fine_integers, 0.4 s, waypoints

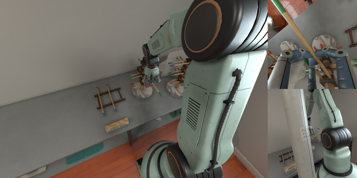R 439 -117 268, 2 -17 -98, 87 49 -7, 7, tips 0 -10 132, 15 8 132, -6 2 132. Base. Head -22 50. Camera 39 181 766, 59 -24 -77, -38 -93 0
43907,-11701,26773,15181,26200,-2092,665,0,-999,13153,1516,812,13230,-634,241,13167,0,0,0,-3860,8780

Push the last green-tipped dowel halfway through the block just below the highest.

47586,-11639,26731,15079,26274,-1951,0,0,-810,13028,949,593,12904,-204,157,12850,2,-14,0,-3855,8780
